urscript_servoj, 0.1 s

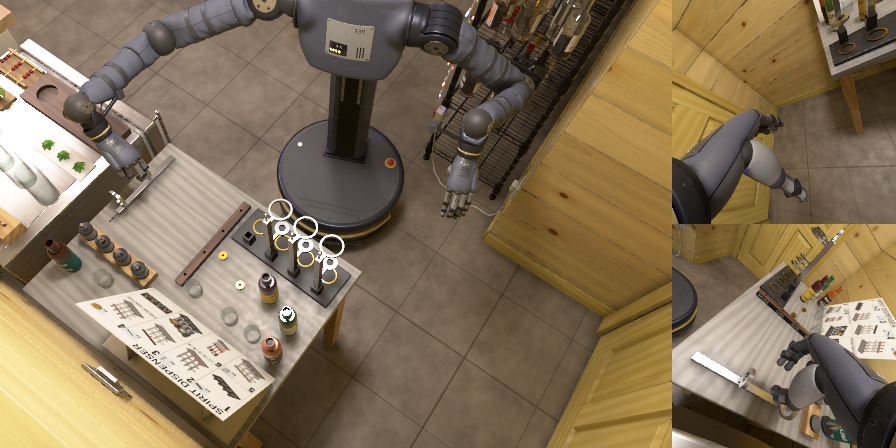R joints 34 63 -16 67 96 -89 -79, 508 -509 124, 6 -3 -100, 39 92 -1, 31, tips 15 24 124, 24 69 125, 6 70 125, -10 40 66, -21 39 60. L joints -14 52 20 138 47 -85 27, 394 347 145, 0 0 -100, -100 0 0, 96, tips 15 12 123, 21 -106 124, 4 -106 125, -13 -107 122, -28 -104 102. Torso joints 679. Base. Camera 1155 137 1463, -42 -5 -91, -21 98 4
servoj([0.6019, 1.0925, -0.2854, 1.1650, 1.6802, -1.5498, -1.3870]) # right
rq_move(174) # right
set_thumb([0.015, 0.024, 0.124]) # right
set_index([0.024, 0.069, 0.125]) # right
set_middle([0.006, 0.070, 0.125]) # right
set_ring([-0.010, 0.040, 0.066]) # right
set_little([-0.021, 0.039, 0.060]) # right
servoj([-0.2430, 0.9128, 0.3406, 2.4164, 0.8213, -1.4838, 0.4764]) # left
rq_move(0) # left
set_thumb([0.015, 0.012, 0.123]) # left
set_index([0.021, -0.106, 0.124]) # left
set_middle([0.004, -0.106, 0.125]) # left
set_ring([-0.013, -0.107, 0.122]) # left
set_little([-0.028, -0.104, 0.102]) # left
set_torso([0.679])
set_base([0.000, 0.000, 0.0000])

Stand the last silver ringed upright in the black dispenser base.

servoj([0.6693, 1.0630, -0.3199, 1.0520, 1.6647, -1.6199, -1.4168]) # right
rq_move(173) # right
servoj([-0.2449, 0.9124, 0.3426, 2.4168, 0.8219, -1.4837, 0.4755]) # left
set_base([0.000, 0.000, 0.0004])
